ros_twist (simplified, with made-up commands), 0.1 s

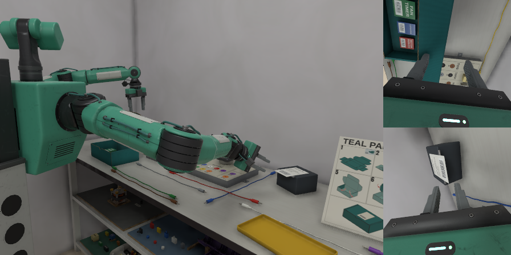R 452 -766 896, 64 -60 -48, -35 33 -88, 29. L 700 1 1045, 6 -2 -100, 91 -40 7, 71. Base. Camera -639 -919 1254, 90 39 -19, 40 -92 1

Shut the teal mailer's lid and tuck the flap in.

right_twist: {linear: {x: 0.000, y: 0.000, z: 0.000}, angular: {x: 0.00, y: 0.00, z: 0.00}}
right_gripper: {position: 0.029}
left_twist: {linear: {x: -0.124, y: 0.051, z: -0.037}, angular: {x: 0.01, y: 0.16, z: 0.00}}
left_gripper: {position: 0.071}
cmd_vel: {linear: {x: 0.000, y: 0.000}, angular: {z: 0.00}}
